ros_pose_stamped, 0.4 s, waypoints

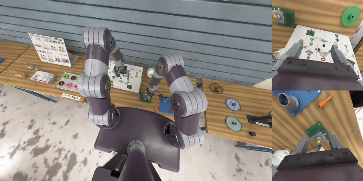R 364 -44 899, 0 -6 -100, -92 39 -3, 66. L 436 243 1016, 0 0 -100, 0 100 0, 94. Base. Camera 4 16 1684, 43 10 -90, 23 -97 0
right_pose: {position: {x: 0.3636, y: -0.0437, z: 0.8994}, orientation: {x: 0.551, y: -0.834, z: 0.027, w: 0.016}}
right_gripper: {position: 0.0659}
left_pose: {position: {x: 0.4363, y: 0.2431, z: 1.0159}, orientation: {x: 0.000, y: -1.000, z: 0.001, w: 0.001}}
left_gripper: {position: 0.0940}
base: {forward: 0.0000, left: 0.0000, turn_left: 0.000}

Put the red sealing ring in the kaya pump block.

right_pose: {position: {x: 0.3127, y: -0.1801, z: 0.8798}, orientation: {x: 0.631, y: -0.770, z: 0.079, w: 0.051}}
left_pose: {position: {x: 0.4366, y: 0.2427, z: 1.0159}, orientation: {x: 0.000, y: -1.000, z: 0.001, w: 0.001}}
base: {forward: 0.0001, left: 0.0002, turn_left: 0.000}
